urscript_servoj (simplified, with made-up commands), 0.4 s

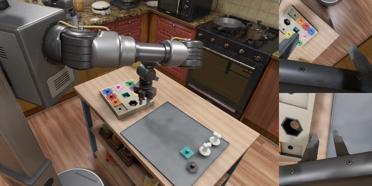R joints 75 52 -110 111 -63 -20 -26, 404 -348 92, 0 0 -100, -13 -99 0, 32. L joints 136 5 -92 125 -61 37 -141, 315 14 490, 0 0 -100, 0 100 0, 110. Torso joints 914. Base. Camera -353 -615 832, 72 28 -64, 38 -92 2
right: servoj([1.3137, 0.9026, -1.9210, 1.9455, -1.0982, -0.3447, -0.4536])
right: rq_move(181)
left: servoj([2.3731, 0.0844, -1.6120, 2.1826, -1.0649, 0.6496, -2.4570])
left: rq_move(0)
set_torso([0.914])
set_base([0.000, 0.000, 0.0000])

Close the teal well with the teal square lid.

right: servoj([1.3003, 1.1721, -1.9698, 1.9831, -1.0030, -0.3405, -0.6300])
left: servoj([2.3720, 0.0822, -1.6125, 2.1834, -1.0647, 0.6472, -2.4550])
set_torso([0.915])
set_base([0.000, 0.000, 0.0002])
